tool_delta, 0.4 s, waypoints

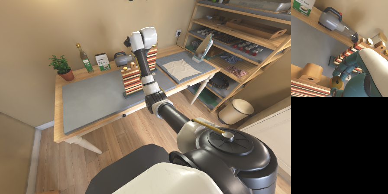R -30 372 603, -1 100 -1, -28 0 96, 19, tips 14 29 125, 24 63 126, 6 63 125, -10 40 58, -21 40 52. Base. Head -29 49. Camera 666, 1 78 63, 100 -2 0

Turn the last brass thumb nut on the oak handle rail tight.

R501500500499499590485t502509498i499494499m500497499r500500499l500501498 B500500500
